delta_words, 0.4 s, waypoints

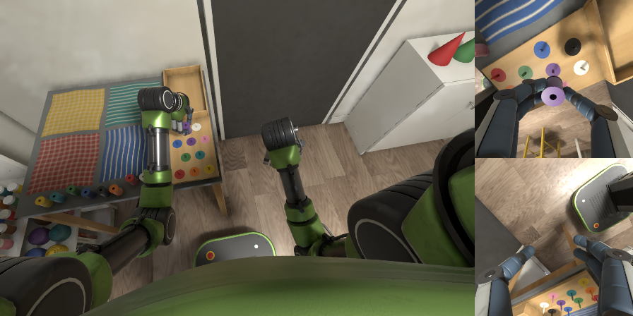R 127 674 353, 0 100 0, -33 0 -94, 60, tips 0 -39 145, 12 38 146, -12 38 146. L -197 680 469, 0 100 0, 38 0 93, 21, tips 0 21 145, 12 -18 146, -12 -18 146. Base. Camera 808, 0 90 44, 100 0 0

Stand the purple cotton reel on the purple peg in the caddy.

R right 0 open 1t500499500i500501500m500501500 L left 3 down 28 near 2 cw 1 close 15t500483493i500514495m500516494 B500500500
